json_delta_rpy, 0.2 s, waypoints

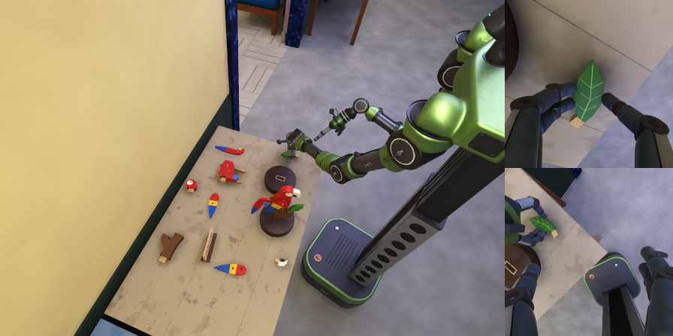R 436 -148 188, 24 4 -97, -42 -90 -15, 126, tips 0 -75 146, 12 74 147, -12 74 147. L 581 -36 33, 3 -3 -100, 63 -77 5, 32, tips 0 25 145, 12 -24 147, -12 -25 147. Base. Camera 135 945 1366, 34 -47 -82, -79 -61 2

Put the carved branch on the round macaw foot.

{"right": {"position": {"x": 0.0, "y": -0.1, "z": 0.0}, "index": {"index_x": 0.0, "index_y": -0.1, "index_z": 0.0}, "middle": {"middle_x": 0.0, "middle_y": -0.1, "middle_z": 0.0}}, "left": {"position": {"x": -5.2, "y": 6.6, "z": -9.8}, "rotation": {"roll": 1.7, "pitch": 1.5, "yaw": 0.0}, "grip": 0.14, "thumb": {"thumb_x": 0.0, "thumb_y": -10.6, "thumb_z": -3.0}, "index": {"index_x": 0.0, "index_y": 8.6, "index_z": -2.0}, "middle": {"middle_x": 0.0, "middle_y": 8.8, "middle_z": -2.0}}}
